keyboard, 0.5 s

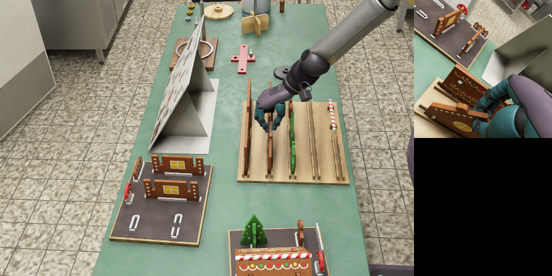R 128 925 1135, 0 100 0, -99 0 10, 3, tips 15 37 124, 25 55 126, 7 55 125, -10 40 61, -21 39 55. Base. Camera 1058, -4 64 76, 100 6 0

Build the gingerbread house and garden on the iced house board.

> r24 s1 x3 ring 0 1 -3 little -1 1 -2
